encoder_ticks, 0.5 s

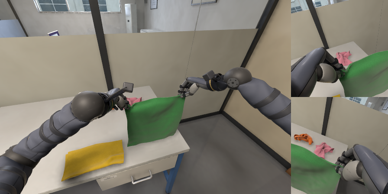R joints 70 54 -52 104 77 -58 33, 599 -173 1128, 11 42 -90, 93 28 24, 0, tips 16 46 121, 20 58 125, 4 55 124, -12 52 122, -27 54 109. L joints 59 32 -45 130 29 -100 85, 525 79 1127, 34 -38 -86, -93 -28 -24, 0, tips 15 -41 125, 22 -49 125, 4 -49 126, -12 -47 121, -28 -49 109. Torso joints 714. Base. Head 0 35. Camera 138 0 1442, 82 0 -57, 0 -100 0
2842,2664,1453,3229,2922,1386,2423,0,16,46,121,20,58,125,4,55,124,-12,52,122,-27,54,109,2721,2407,1533,3532,2373,908,3018,0,15,-41,125,22,-49,125,4,-49,126,-12,-47,121,-28,-49,109,714,0,0,2048,2049,2446

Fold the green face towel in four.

2853,2687,1450,3268,2925,1338,2449,0,19,68,110,20,41,118,4,48,121,-12,53,121,-27,54,109,2722,2398,1539,3565,2404,866,3057,0,19,-75,107,19,-31,117,5,-39,121,-12,-47,121,-28,-49,109,714,0,0,2048,2049,2446
